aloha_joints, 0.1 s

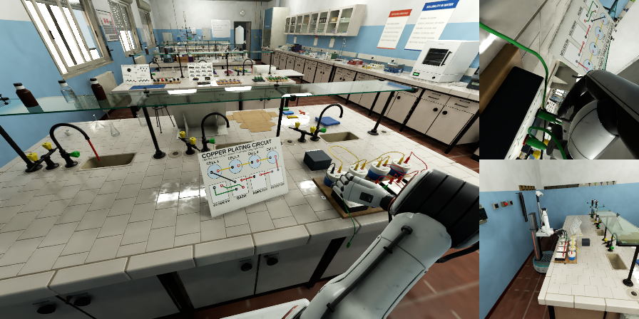R joints 67 36 99 57 93 120, 549 -470 1010, 90 -33 -29, 35 94 4, 6, tips 25 47 154, 25 87 157, 9 62 101, -14 57 93, -31 56 84. Torso joints 516. Base. Camera 27 138 1599, 80 -15 -58, -18 -98 0
[1.170, 0.628, 1.730, 0.992, 1.625, 2.099, 0.04, 0.025, 0.047, 0.154, 0.025, 0.087, 0.157, 0.009, 0.062, 0.101, -0.014, 0.057, 0.093, -0.031, 0.056, 0.084, 0.516, 0.000, 0.000, 0.000]

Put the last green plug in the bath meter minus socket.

[1.170, 0.628, 1.730, 0.992, 1.625, 2.099, 0.05, 0.025, 0.047, 0.154, 0.025, 0.086, 0.156, 0.009, 0.062, 0.103, -0.014, 0.057, 0.094, -0.030, 0.056, 0.084, 0.516, 0.000, 0.000, 0.000]
